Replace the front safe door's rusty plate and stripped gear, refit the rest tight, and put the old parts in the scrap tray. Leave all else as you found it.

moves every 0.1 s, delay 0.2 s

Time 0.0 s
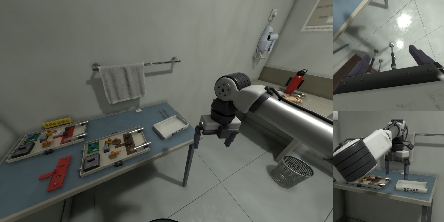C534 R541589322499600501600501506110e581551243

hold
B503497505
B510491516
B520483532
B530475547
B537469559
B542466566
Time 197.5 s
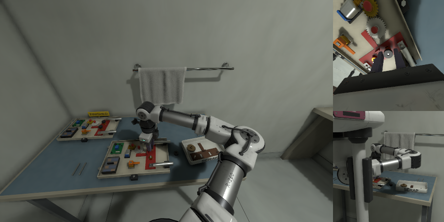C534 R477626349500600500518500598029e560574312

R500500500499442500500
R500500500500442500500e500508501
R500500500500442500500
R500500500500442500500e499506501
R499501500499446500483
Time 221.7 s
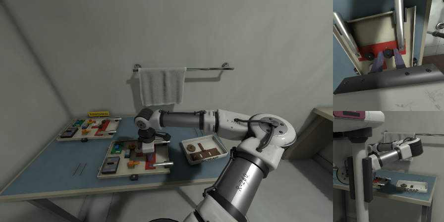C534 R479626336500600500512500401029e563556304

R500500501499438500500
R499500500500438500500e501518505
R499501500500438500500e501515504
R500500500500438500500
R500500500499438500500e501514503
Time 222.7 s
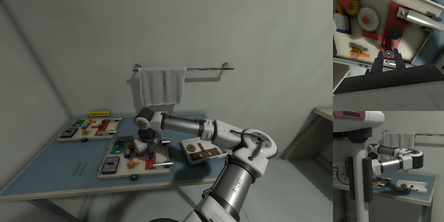C534 R478626336500600500577500563029e565574308

R500501501500438500500
R500500500500438500500
R500500500500438500500e500499500
R500500500500438500500e501490498
R501500500500438500500e500496499
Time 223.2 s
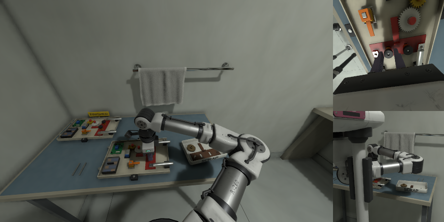C534 R478626336500600500487500599029e564581309

R500500500499438500500
R500500500499438500500e499509502
R500500500500438500500e501491498
R500500500500438500500e501489498
R500500500499439500500
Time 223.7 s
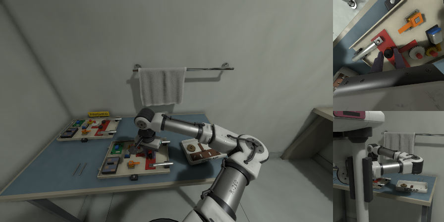C534 R478626336500600499402500521029e564582309

R500500500499443500483e499510502
R500500500500463501500
R500500500500485500500
R500500500
hold
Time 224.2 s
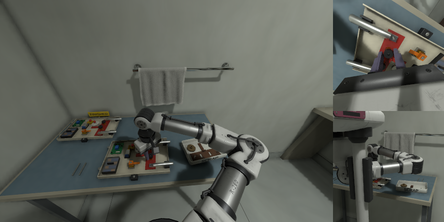C534 R478626336500600500428500431029e564581309

hold
hold
hold
R500500500500525500500
R500500500501550500500e501490498
R500500500501561500500
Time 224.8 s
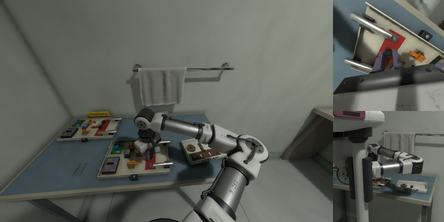C534 R478626336500600500428500431023e564582309

R500500500501561500500e501486497
R500500500500562500500
R500500500500562500500e500485497
R500500500501562500500
R500500500501562499500e501484497
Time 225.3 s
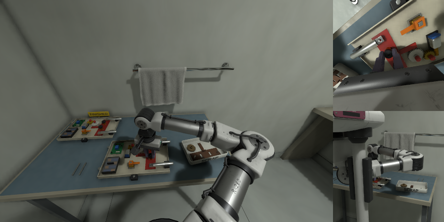C534 R478626336500600500406500533023e565576308

R500500500500562499500
R500500500500562500500e499485497
R500500500501562500500
R500500499501562500500e498480495
R500500499501562500500
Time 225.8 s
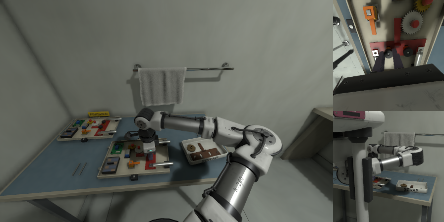C534 R478626336500600500488500599023e564568307

R500500499500562499500e497480496
R500500499500562499500
R500500499500562499500
R500500499501562499500e499497500
R500500499501562499500
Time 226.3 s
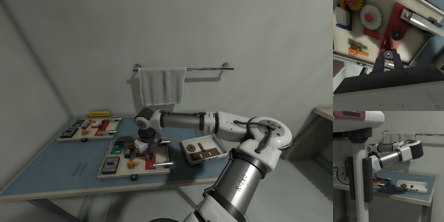C534 R478626336500600500584500554022e563559304

R500500499500562499500e499497500
R500500499500562500500e500500500
R500500499500561500500
R500500499500561500500e500502501
R500500499500562500500
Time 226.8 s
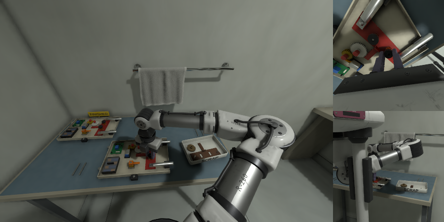C534 R478626336500600500585500447022e563557304

R500500499500558500510
R500500499500537499507
R500500499500515500500
hold
hold
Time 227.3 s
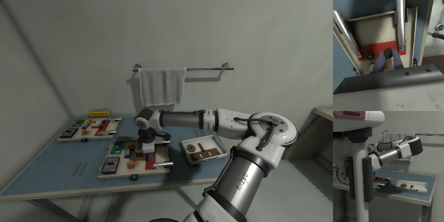C534 R478626336500600500515500401022e562555304

hold
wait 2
R500500500500475500500
R500500500500450500500
R500500501500439500500e503520505
R500500501500438500500
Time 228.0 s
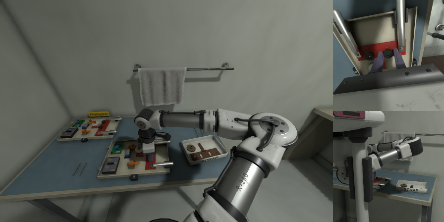C534 R479626336500600500525500403029e563556304

R500500500500438500500e500517505
R499500500499438500500
R500500500499438500500e501515504
R500501500500438500500
R500500500500438500500e500513503
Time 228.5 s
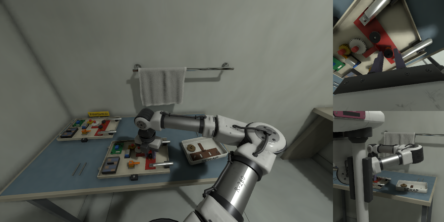C534 R478626336500600500598500479029e564566306

R499500500499438500500
R500500500499438500500e500513503
R500500500500438500500
R500500500500438500500
R500500500500438500500e500513502
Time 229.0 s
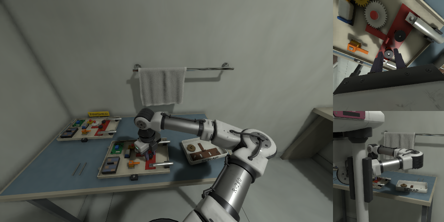C534 R478626336500600499561501579029e565574308

R500500500500439500500
R500500500500439500500e498508502
R500500500499438500500e500499500
R500500500499438500500e500491499
R500500500500438500500e501497499
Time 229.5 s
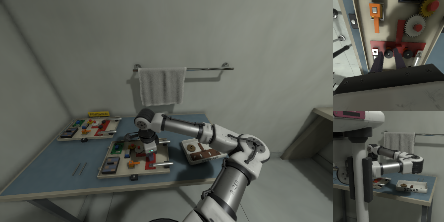C534 R478626336500600500466500594029e564581309

R500500500500438500500
R500500500499438500500e499509502
R500500500499438500500e501494499
R500500500500438500500e501490498
R500500500500442500483
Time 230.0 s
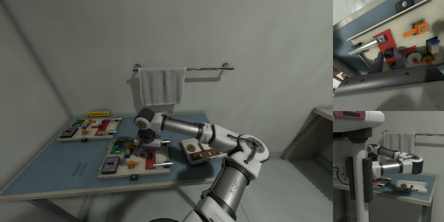C534 R478626336500600500400500499029e564581309

R500500500500463500500
R500500500
R500500500500498500500
hold
hold
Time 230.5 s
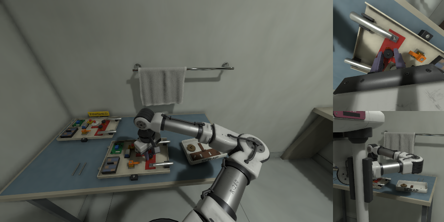C534 R478626336500600500430500429029e564580309

hold
hold
R500500500500525501500e500492498
R500500500500550501500
R500500500500561500500e502486497
R500500500500561500500
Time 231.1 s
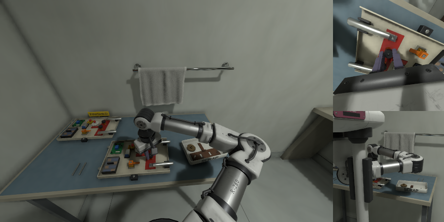C534 R478626336500600500415500447023e564579309

R500500500500562500500e501486497
R500501500501562500500
R500501500501562500500e500487497
R500501500501562500500e499486497
R500501500501562500500
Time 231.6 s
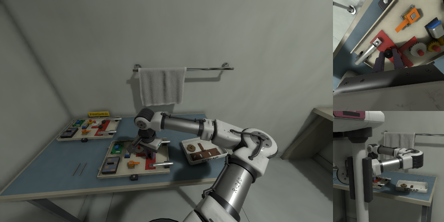C534 R478626336500600500415500553023e565573308

R500501500501562500500e499483496
R500501500501562500500
R500501499501562500500e498481495
R500501499501562499500
R500501499500562499500e496480496
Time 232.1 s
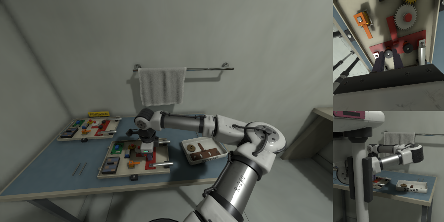C534 R478626336500600500511500599023e564565306

R500501499500562499500
R500501499501561499500e499495499
R500501499501561499500
R500501499500562500500e500503501
R500501499500562500500e501503501
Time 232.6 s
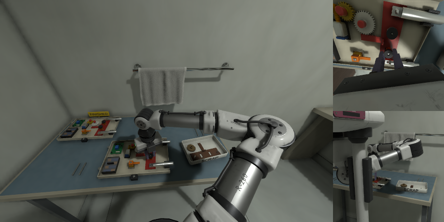C534 R478626336500600500590500544023e563557304

R500501499500562499500
R500501499500562499500e501503501
R500501499500562500500
R500501499500562500500
R500501499500558499510
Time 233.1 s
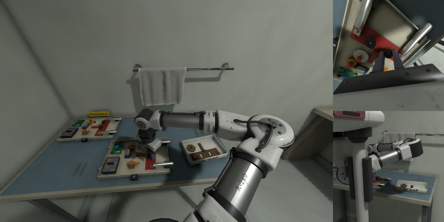C534 R479626336500600500571500430023e563557304

R500501499500537499506
R500501499500514500500
hold
hold
hold
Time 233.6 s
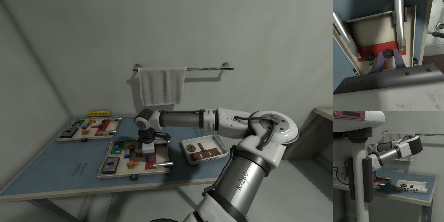C534 R478627336500600499512500401029e562553303

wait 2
R500500500500477500500
R500500500500453500500e502513504
R500500500500443500500
R500499500500442500500
R500500500499442500500e502517505
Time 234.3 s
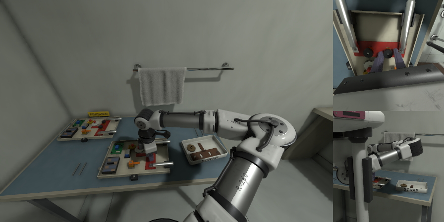C534 R478627336500600500544500410029e563556304

R500500501499442500500
R500500500500442500500e501516504
R500500500500442500500
R500500500500442500500e501514503
R499500500499442500500
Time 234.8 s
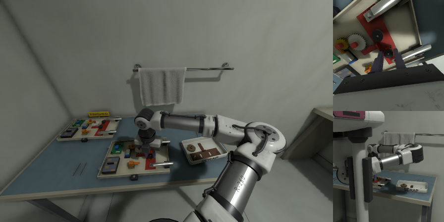C534 R478626336500600500600500493029e564566306

R500500500499442500500e500512503
R500500500500442500500
R500500500500442500500e501513502
R500500500499442500500
R500500501499442500500e500509502
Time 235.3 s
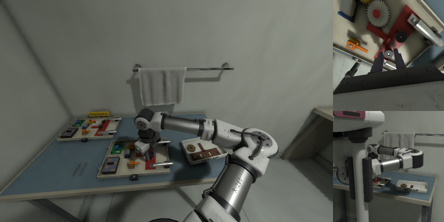C534 R478626336500600500556500583029e565573308

R500500500500442500500
R500500500500442500500
R500500500500442500500e499512502
R500500500500442500500
R500500500500442500500e500493499
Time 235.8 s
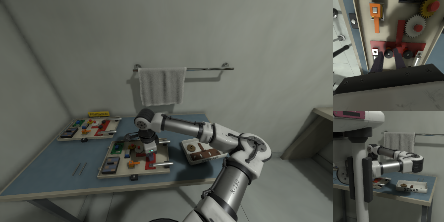C534 R478626336500600500465500594029e564580309

R500500500499442500500e501486498
R501500500499446500483
R500500500500465500500
hold
R500500500500498500500
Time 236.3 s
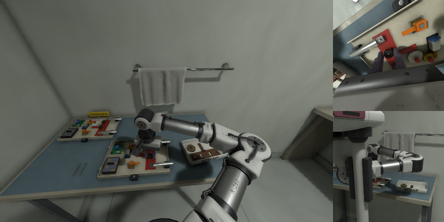C534 R479627336500600500400500508029e564580309

hold
hold
hold
hold
R500500500500525500500e500493499
R500500500500550500500
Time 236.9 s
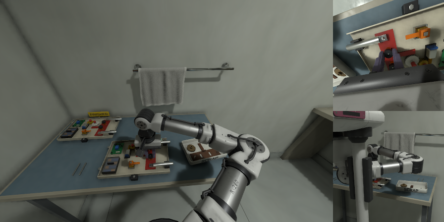C534 R478627336500600500400500496023e564581309

R500500500500561500500e502488497
R500501500501561500500
R500501500501562500500e500485497
R500501500501562500500
R500501500501562500500e499485497
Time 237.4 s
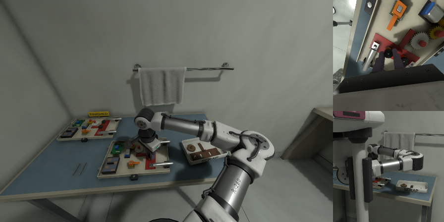C534 R478626336500600500427500568023e565576308

R500501500501562500500
R500501500501562500500e498484497
R500501499501562499500
R500501499501562499500e499482496
R500501499501562499500
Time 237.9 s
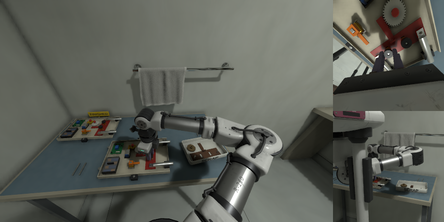C534 R478626336500600499540501592023e564568307

R500501499501562499500e497480496
R500501499500562499500
R500501499500562499500e497479495
R500501499500562499500e498494499
R500501499500562499500
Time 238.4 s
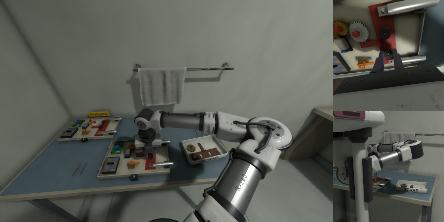C534 R478626336500600500600500504023e563559305

R500501499500562499500e500503502
R500501499500562499500e500503502
R500501499500560499500
R501501500500546499500
R501501500500528500500
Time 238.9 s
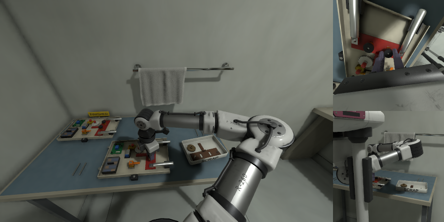C534 R478626336500600500548500412024e563558304

R501501500500514500500
hold
hold
R501500499500502499512
hold
hold
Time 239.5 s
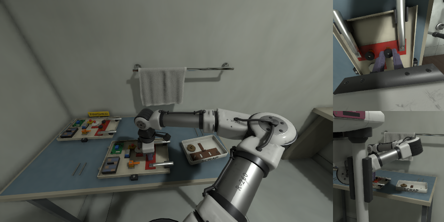C534 R478626336500600500514500401022e562555304

R501500499500501500500
hold
R500500501
hold
hold
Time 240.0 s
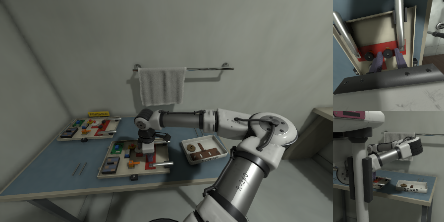C534 R478626336500600500513500401034e563555303

hold
R500490500
R500479499500499500500
R499468495500494500500
R498463490500488500536e502495495
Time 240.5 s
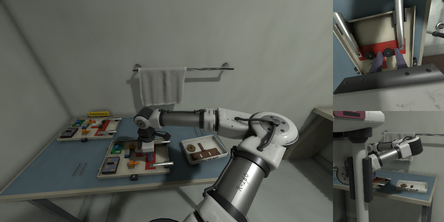C534 R478625336500600500512500401034e562554303

R497461482500477500500e503499496
R497462477499469500500
R497470478499471500500
R498479484500479500500
R499489491500489500500
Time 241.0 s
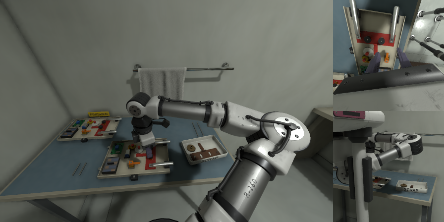C534 R477605328500600500546500411054e564552301

hold
hold
hold
hold
hold
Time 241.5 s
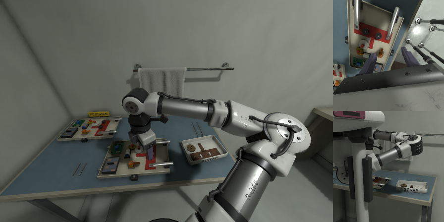C534 R477601324500600500558500419070e564552300

hold
hold
hold
hold
hold
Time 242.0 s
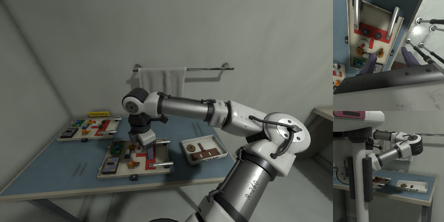C534 R477601324500600500558500419070e564553300

hold
hold
hold
hold
hold
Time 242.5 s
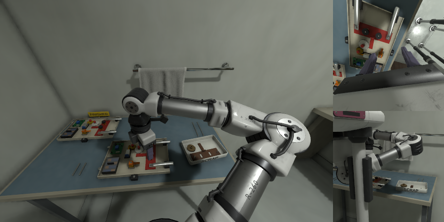C534 R477601324500600500558500419070e564553300

done
